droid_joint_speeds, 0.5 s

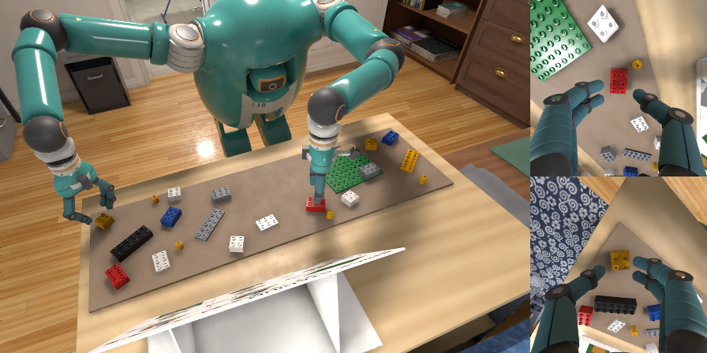R joints 95 122 -90 102 108 -69 -129, 360 -577 843, 0 0 -100, -60 80 1, 38, tips 0 -28 145, 12 27 146, -12 27 146. L joints 115 22 -68 65 -94 95 36, 552 -67 858, -1 0 -100, 86 -50 -1, 40, tips 0 29 145, 12 -28 146, -12 -28 146. Torso joints 377. Base. Camera 1004 -380 1436, -67 26 -70, 41 91 -5

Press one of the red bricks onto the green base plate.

[0.00, 0.00, 0.00, 0.00, 0.00, 0.00, 0.00, 0.69, 0.000, 0.000, -0.001, 0.000, 0.002, -0.001, 0.000, 0.001, -0.001, -0.04, -0.01, -0.02, -0.01, -0.02, -0.04, -0.01, 0.68, 0.000, 0.000, 0.000, 0.000, 0.000, 0.000, 0.000, 0.000, 0.000, 0.000, 0.000, 0.000, 0.000]
